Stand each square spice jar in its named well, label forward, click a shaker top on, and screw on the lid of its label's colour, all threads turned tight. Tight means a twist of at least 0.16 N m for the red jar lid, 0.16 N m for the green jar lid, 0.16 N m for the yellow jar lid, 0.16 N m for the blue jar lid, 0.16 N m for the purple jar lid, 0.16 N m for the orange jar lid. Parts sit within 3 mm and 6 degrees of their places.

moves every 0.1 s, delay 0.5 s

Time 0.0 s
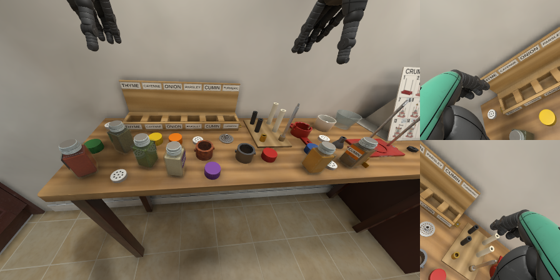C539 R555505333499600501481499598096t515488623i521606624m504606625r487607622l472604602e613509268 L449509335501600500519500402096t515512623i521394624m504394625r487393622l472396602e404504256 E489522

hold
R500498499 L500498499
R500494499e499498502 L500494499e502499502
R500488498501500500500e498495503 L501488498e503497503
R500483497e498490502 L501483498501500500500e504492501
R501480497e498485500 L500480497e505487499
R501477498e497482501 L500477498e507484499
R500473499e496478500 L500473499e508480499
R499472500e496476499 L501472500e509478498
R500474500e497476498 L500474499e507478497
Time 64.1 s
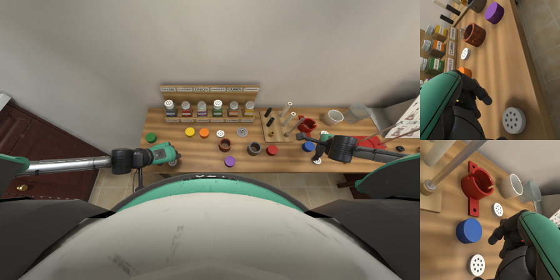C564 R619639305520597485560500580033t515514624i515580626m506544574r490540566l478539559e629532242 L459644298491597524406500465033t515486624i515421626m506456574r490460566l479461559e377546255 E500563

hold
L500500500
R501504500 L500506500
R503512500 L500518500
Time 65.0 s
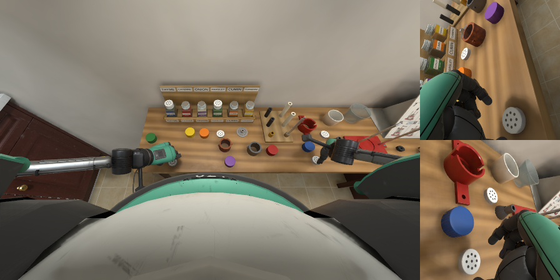C564 R624644304520597484564500577033t515514624i515580626m506544574r490540566l478539559e629534242 L459645298491597524406500465033t515486624i515421626m506456574r490460566l479461559e378547255 E500563

Li501496500
hold
R500506499i501501500 L499506500i502497501
Li502497501
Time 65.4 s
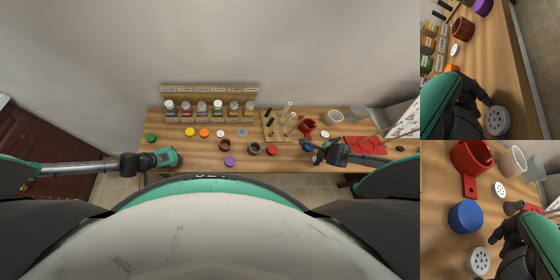C563 R625652304520597483564500577033t515514624i515580626m506544574r490540566l478539559e628541244 L460654298492597525406501466032t515487624i514423625m506456574r490460566l479461559e380552258 E500563

Rt501505500i501494500 Lt501495501i501505501
Rt501511500i501489500 Lt501489501i501510501
Rt501512500i501488500 Lt501488500i501512500
Rt501512500i501488500 Lt501487500i501513500
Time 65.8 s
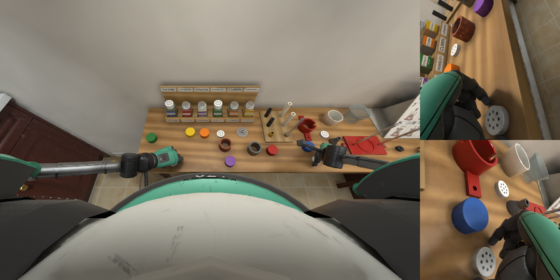C563 R626654305520597484564499577032t514514624i514579625m506544574r490540566l478539559e628542245 L460654298491597525406500465031t514485624i514421625m506456574r490460566l479461559e381552258 E500563

Rt501511500i501487500 Lt502487499i502515499
Rt502511500i502486500 Lt502495499i502509499
Rt502503499i502494499 Lt503491497i503513497m500500497r500500497l500500498
Rt502507498i502489497m500500498r500501498l501501498 Lt503487497i503517496
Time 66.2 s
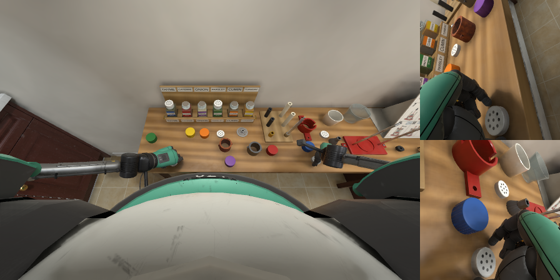C563 R626654305520597484564499577031t514515624i514578625m506543574r490540566l478539559e628542245 L460654298491597525406501465031t514485625i514423625m506456574r490460566l479461559e380552258 E500563

Rt503511497i503485496m500500497r500500497 Lt503488497m500500497r500500497l501500497
Rr500500497l501501497 Lm500500497r500500497
R497498498499497501500t502513497i502485497m500500497r500500497 L496502500m500500497r500500497l501499498
R493484499499490501500m500500497r500500497l500500498 L497493501m500500497r500500497l500500498
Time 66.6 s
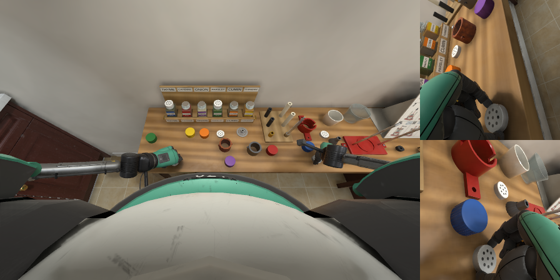C563 R626653305521597485564498577021t513523625i514574627m506543574r490540566l478539559e628542245 L460654298492597525406501466021t513476625i514425626m506457574r490460566l479461559e380553258 E500563

R485468503499479500500m500500497r500500497l500500498 L501480508499499503500
R474458507500466500500t501509498i502490498m500500497r500500497l500500498 L507467517498499505500t500490498i502513498m500500497r500499497l500500498
R465460510500457501500t501510498i502489498m500500497l500501498 L512463525497500509500t499491498i501511498m500500497l500499498
R461467512500453501500t501512498i502487498m500500497r500501497l500501498 L514465532495500513500t499492498i501510498m500500497r500499498l500499498e513484541
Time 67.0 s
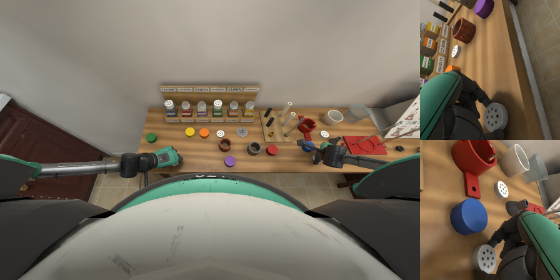C563 R626653305521597485564499577020t514523624i514573625m506543571r490540563l479540557e628542245 L460654298492596525406501466019t513475624i514425626m506456570r490460562l479461556e380553258 E500563

R460474515500451501500t501514497i501486497m500500497l500501498 L515469538493500516500t500493499i501508499m500499498r499499499
R460478518500451501500m500501498l500501498e499486494 L515473542492500519500i501507499r499498499l500499499
R461480521500456501500m500501498r499501499l500501498 L513478540493500517500t501491499i501508499m500499500
R463482522500465501500m500501499 L510483535495500512500t501490498i501510498
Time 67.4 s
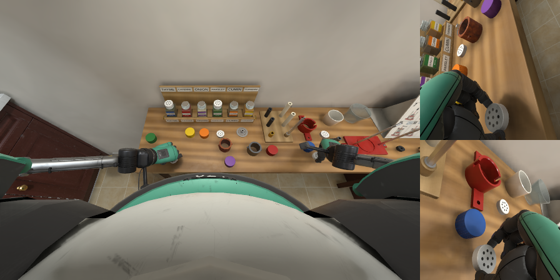C564 R618641306525596492533500594020t514523624i515572625m506543567r490540559l479540554e630528240 L461645302487596523407496465020t515477624i515427626m506456566r490460559l479460554e380547262 E500563

R466484522500471501500 L508486531497499508500t501489498i501511498r500499499
R462484527501479501500t501513497r500501499 L507487532498499505500t501490498i501510498m500500499
R456484535501489501500 L506486539500500500500t501494499i501506499
R452485542t501511498i502489498r500501499 L505486545503500493500m500500501r500501501
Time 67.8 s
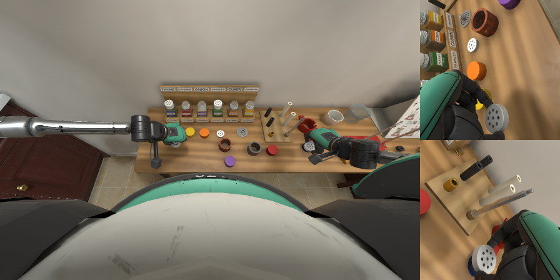C564 R604631312526596506475501597020t514523624i515572625m506544564r490541557l478541552e629521237 L465634315468593516409475466021t514477624i515427626m506456564r490458557l478459552e387543278 E500563

R453487545500499501500t500508499i501493499r500501500 L505487547506500485500t500493499i501507499l500500501e498496499
R454489548i501494499m500500501r500500501l501499501 L504489545507500480500
R455491549t501509498i501492499 L502491544508501479500r500500501
R455494550t501511498i501491499e465555543 L501495538507501481500t501491498i501509498l501500500
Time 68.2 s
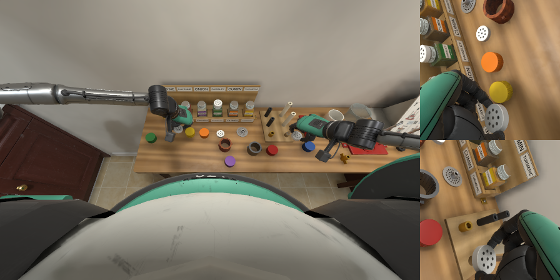C564 R589624322521596516438501578021t514523624i514572625m506545563r490542556l478542551e629523241 L468628329455589511414461468021t514477624i515428626m506455564r490457556l478459552e397539290 E500563

R457499552t501512498i501489498m500500499r500500499e460543547 L500500529506500486500t501490498i501510498m500500499r500499499
R463505546t501512497i502487497r500501499 L500502519504500491500t501489498i501511498l500500499
R473512534t501513497i502486497l500501499 Lt501487498i501512498m500500498r500499498
R485512520 Lt501491499i501508499
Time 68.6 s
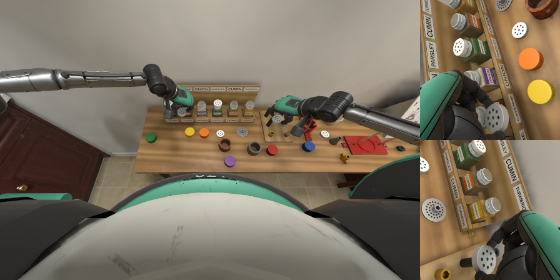C564 R568619342519597516435500576021t514522625i515572625m506545563r490543556l478542551e622556252 L471623350474595518408481466021t514477624i515427626m506455565r490458558l478459552e397539290 E500563

R495507508t501514497 Lt501494499i501506499m500500501r500501500l501500500
R500502501 Li501507499r500501501l501500501
Rt501510498i501491498 Lr500501502
R500500499501500499500t501506499i501494499m500500501l500499501 Lm500500501
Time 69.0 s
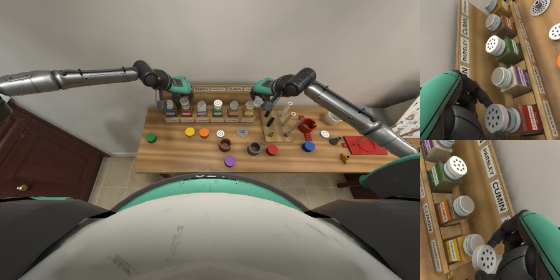C564 R552619361519597515435501576021t514523624i515572625m506545563r490543556l479541551e607570268 L472622361491597524406500466021t514477624i515428625m506455564r490457557l478459552e398541290 E500563

R500500500m500500502r500499501
Rr500499502l501499502
Rm500500502 L500500500
R501502499 L500502500
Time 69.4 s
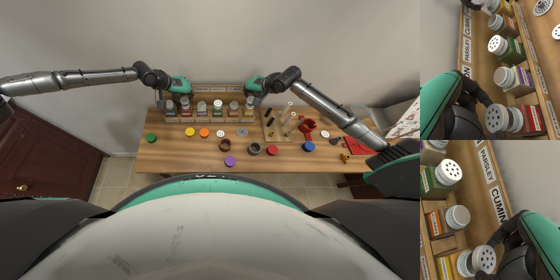C564 R549622364519597516435500576021t514523624i515572625m506545563r490543556l478542551e605571270 L472622361491596525406500466021t514477625i515427626m506455564r490458557l478459552e397541290 E500563

R503506498 L501507501501500501500
R504509498 L501510501501500502500
R502509500 L501509501
R500507500 L500507500
